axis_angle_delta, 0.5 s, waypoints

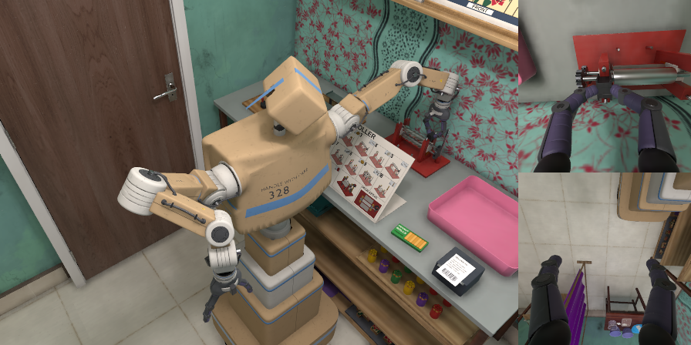R 273 -383 229, 0 0 -100, 0 100 0, 126, tips 0 -74 146, 0 74 147. L 108 781 162, 1 0 -100, -100 3 -1, 16, tips 0 16 145, 0 -16 146. Base. Camera 837 -678 1345, -58 42 -69, 60 80 -2

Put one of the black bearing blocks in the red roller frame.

right position: 0.1 0.0 0.0; rotation: 0.22 -0.95 0.23 0.1
left position: 0.0 0.0 -2.4; rotation: -0.80 -0.53 -0.28 0.1; gripper: 0.1; thumb: 0.0 -3.1 -1.7; index: 0.0 4.6 -3.3
base: 0.1 0.0 0.0
